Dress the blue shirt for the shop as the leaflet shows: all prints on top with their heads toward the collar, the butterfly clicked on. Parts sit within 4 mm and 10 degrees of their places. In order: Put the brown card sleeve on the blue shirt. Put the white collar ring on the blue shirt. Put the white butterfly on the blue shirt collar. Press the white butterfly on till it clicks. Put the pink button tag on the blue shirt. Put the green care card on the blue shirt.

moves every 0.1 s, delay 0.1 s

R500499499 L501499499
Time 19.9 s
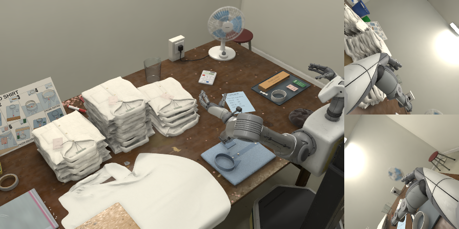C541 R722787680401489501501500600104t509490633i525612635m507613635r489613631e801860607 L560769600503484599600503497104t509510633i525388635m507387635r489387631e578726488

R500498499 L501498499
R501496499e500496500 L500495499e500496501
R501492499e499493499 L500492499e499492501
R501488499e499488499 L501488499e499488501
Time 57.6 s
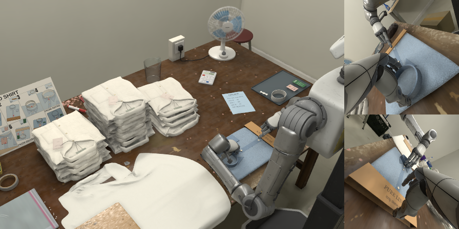C541 R636830587471594520419486443051t511505634i516597636m507547580r489544571e750792563 L578832546489597521419504441087t510501634i525398636m507397636r489402631e592794446

L506499504t497476501r500500501
Lt498471500i498515501m500508500r500499500
Lt498468499i498517501m500509500r500502500
Lt498466498i498518500m500510499r500503500
Lt498466498i498519500r500504500
Lt498467498r500502500
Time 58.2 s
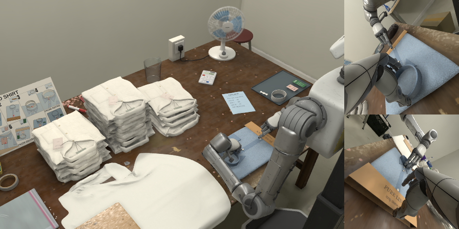C541 R636830587471594520419486443051t511505634i516597636m507547580r489544571e750792563 L580832547489597522419504442086t510501634i525398636m507398636r489403631e592794447

R501500500 Lt498471499i498517500m500509499r501501500
R501503501501502501500e498502492 L502499500t498474500i499514501m500508500r501499500
R500507501501503501500 L502500500500500500500t497477501i499512501m500507500
R497505498500503501500 Lt497480501i499511501m500506500r500501500
R494501495 Lt497481501i498511501
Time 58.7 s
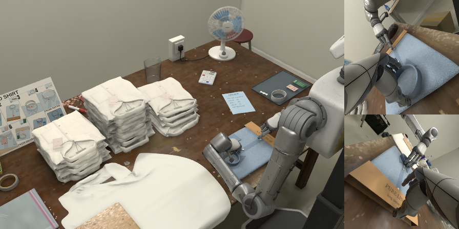C541 R636832587470593521417486445051t511505634i516597636m507547580r489544571e750792560 L581832548489597521419503442087t510501634i525398636m507397636r490402631e592794447

R492500493 L498500498500500500500t497478500i498513501r500502500
R490500491 L496500496t498475500i498514501m500508499
R488499490 L494500494500500500500t498474500i498515501
R487499490 L493500493t498475500
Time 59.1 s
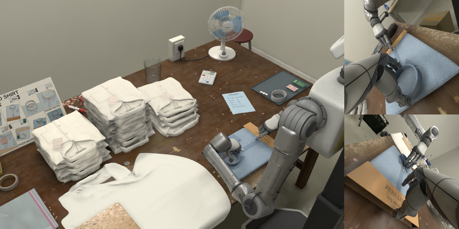C541 R632832584470593521417486446052t511504634i516597636m507547580r489544571e746794558 L579832547488597521419503442087t510501634i525398636m507397635r489402631e592794447

R486499489t500502500 L492500494t497476500i499514501
R486499489 L494500495t497477500
R486499489e484506490 L497500497t497478500i499513501m500507500
R486500489t501503500 Lt497478500
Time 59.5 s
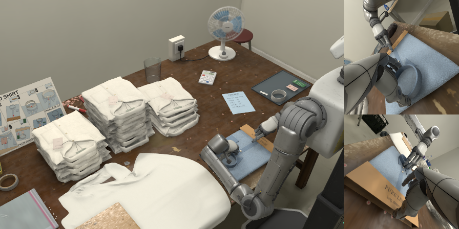C541 R626832580470593521417486446052t511504634i516597636m507547580r489544571e741796555 L577832545488597521419503442087t510501634i525398636m507397635r489402631e590793445

R486500489 L500500499t497479500
R487499489 Lt497479501
R488499489 Lt497480501i498512501
R489499490 Lt497480501
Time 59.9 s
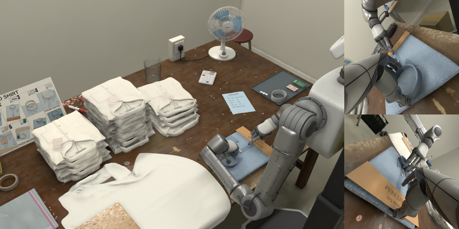C541 R620832576471593521417486446052t511504634i516597636m507547580r489544571e735798552 L576832544488597521419503442087t510501634i525398636m507397635r489402631e590793445

R490500492t501504500 Lt498477500i498513501
R492500494 Lt498475500i499515501m500508500
R495500496t501505500 Lt498474500
Lt498475500
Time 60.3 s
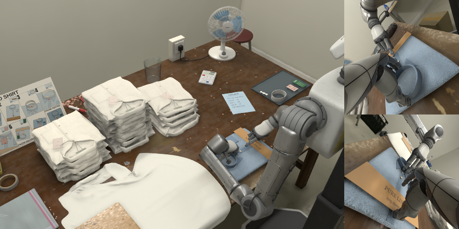C541 R616832573471593521417486446053t511503633i516597636m507547580r489544571e731799550 L576832544488597521419503442087t510501634i525398636m507397635r489402631e590793445

Rt501506500 Lt498476500
Lt498476500i498514501
Lt498476500
Rt501504501 Lt498476500
R501499499 Lt498481501i499511501m500506500
R504497501 Lt499493501i500504501m500502500r500501500
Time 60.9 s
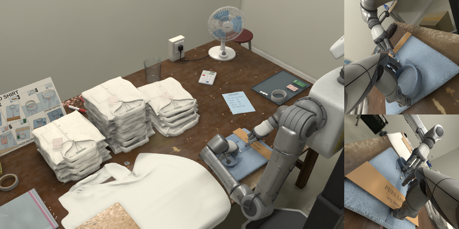C541 R615832573471593521417486446050t511506633i516597636m507547580r489544572e730799550 L576832544488597521419503442087t510501634i525398636m507397635r489402631e590793445

R506494504 Lt500501500i500499500m500499500r500499500
R505485503t500501500
R501476500t500497500e495500501 Lm500499500r500499500
R498471498e490501500 Lt500501500i500499500m500499500r500498500
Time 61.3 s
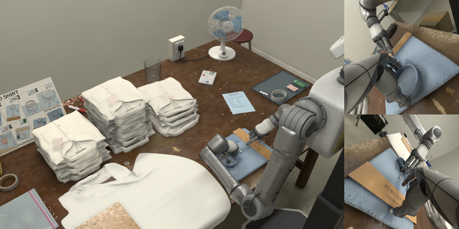C541 R617829574470593521417486446047t512509634i516597636m507547580r489544572e731799551 L576832544488597521419503442090t510503634i525396636m507396635r489402631e590793445

R497471497t500497500 Lt500502500i500497500m500497500r500497500
R497475497 Lt499506500i500494500m500494500r500492500
R498481498 Lt499507499i500493499m500493500r500490500
R500488499 Lt499504499i499496499r500491500
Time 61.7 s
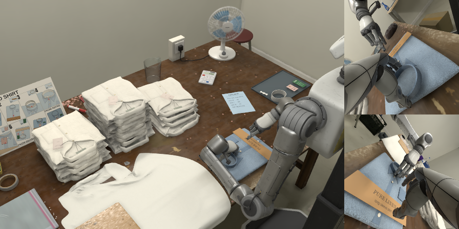C541 R616817573470593521417486446050t511506634i516597636m507547580r489544572e728799552 L576832544488597521419503442098t509506634i526392636m507392635r489397631e590793445

L501498500r500494500
R501499499 L501488500m499499500
L500476499e495500502
L492467496500498500500
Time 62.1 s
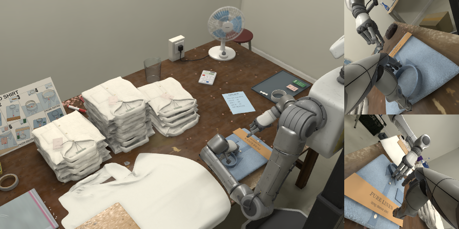C541 R615814572470593521417486446050t511506634i516597636m507547580r489544572e726800552 L576830544488597521419503442104t509510633i525388635m507388635r489387631e590793445

L482463492500496500500
L474458489500494500500
L470455486500492500500
L468454485500491500500
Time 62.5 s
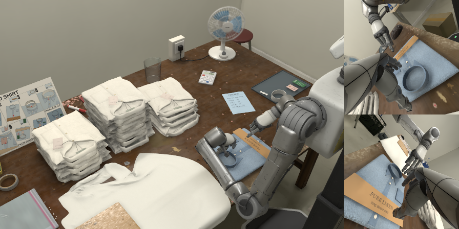C541 R615814572470593521417486446050t511506634i516597636m507547580r489544572e726800552 L569815542487597521422503437104t509510633i525388635m506387635r489387631e584791444

L469453486499491500500e475488500
L469452486499491500500
L469451487500491500500
L469452487500491501500
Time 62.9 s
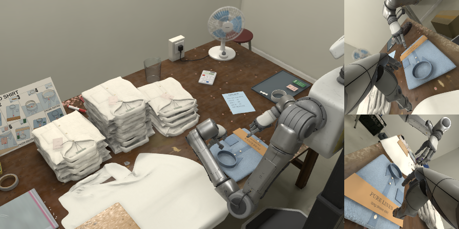C541 R615814572470593521417486446050t511506634i516597636m507547580r489544572e726800552 L555795535485597519431503428104t509510633i525388635m506387635r489387631e573785443

L470452486499491501500
L469452486499491500500e463468491
L469453486500491500500e464465489
L471458487500492500500e471472495
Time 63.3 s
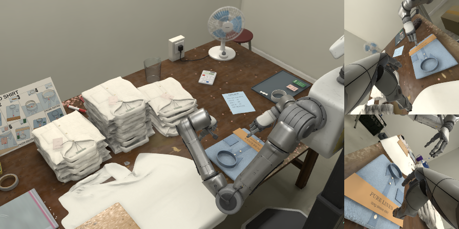C541 R615814572470593521417486446050t511506634i516597636m507547580r489544572e726800552 L542774529482597516441503419104t509510633i525388635m506387635r489387631e559775441

L476465489500493500500e478478499
L480474492500495501500e483477493
L484483493500497501500e488476487
L491491495500498500500e493484489
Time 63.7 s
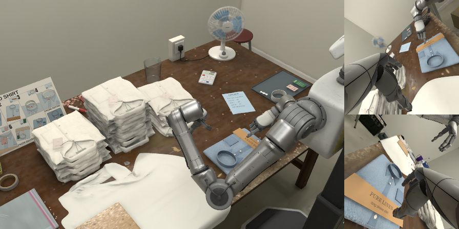C541 R615814572470593521417486446050t511506634i516597636m507547580r489544572e726800552 L530759525481597515450503414104t509510633i525388635m506387635r489387631e549764439

Le497494496
hold
hold
hold
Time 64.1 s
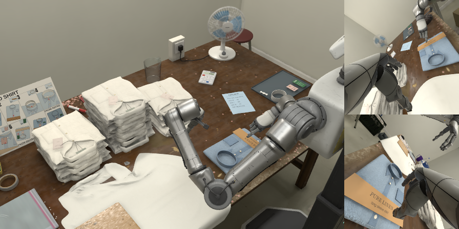C541 R615814572470593521417486446050t511506634i516597636m507547580r489544572e726800552 L527757523481597514451503413104t509510633i525388635m506387635r489387631e547760436

hold
L502499499
hold
hold
